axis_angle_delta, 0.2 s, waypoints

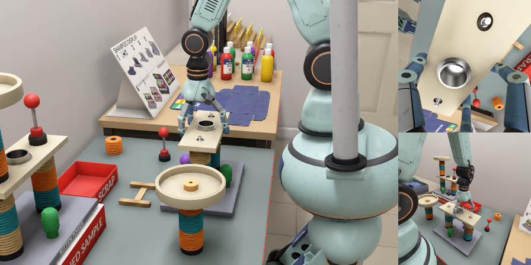R 313 24 193, 0 -1 -100, 99 14 0, 111, tips 0 -80 146, 45 32 148, -46 32 148. Base. Camera -96 1153 706, 31 -86 -40, -94 -34 0

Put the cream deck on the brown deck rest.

position: 0.0 0.0 0.0; rotation: -0.02 -1.00 0.07 0.2; gripper: 9.5; thumb: 0.0 2.1 0.3; index: -0.8 -1.6 -0.1; middle: 0.9 -1.6 -0.1
base: 0.0 0.0 0.0
